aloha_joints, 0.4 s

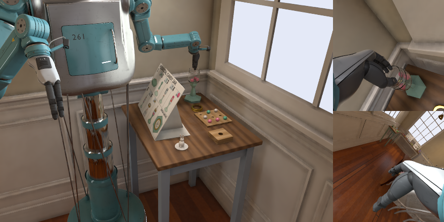R joints 32 26 -26 128 22 -109 38, 433 -189 1212, 0 0 -100, 100 0 0, 96, tips 15 -12 123, 21 106 124, 4 106 125. L joints -38 14 82 87 5 -81 72, -182 689 1016, 0 0 -100, 84 -55 -1, 26, tips 15 -27 124, 21 -67 125, 4 -68 125. Torso joints 542. Base. Camera 1203 -237 1559, -79 41 -46, 46 89 1
[-0.657, 0.250, 1.424, 1.512, 0.084, -1.409, 1.262, 0.27, 0.015, -0.027, 0.124, 0.021, -0.067, 0.125, 0.004, -0.068, 0.125, 0.565, 0.454, -0.451, 2.230, 0.382, -1.908, 0.659, 1.00, 0.015, -0.012, 0.123, 0.021, 0.106, 0.124, 0.004, 0.106, 0.125, 0.542, 0.000, 0.000, 0.000]

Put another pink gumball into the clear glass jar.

[-0.670, 0.251, 1.443, 1.551, 0.099, -1.449, 1.250, 0.39, 0.015, -0.020, 0.124, 0.021, -0.072, 0.125, 0.004, -0.073, 0.125, 0.565, 0.454, -0.450, 2.231, 0.382, -1.907, 0.659, 1.00, 0.015, -0.012, 0.123, 0.021, 0.106, 0.124, 0.004, 0.106, 0.125, 0.542, 0.000, 0.000, 0.000]
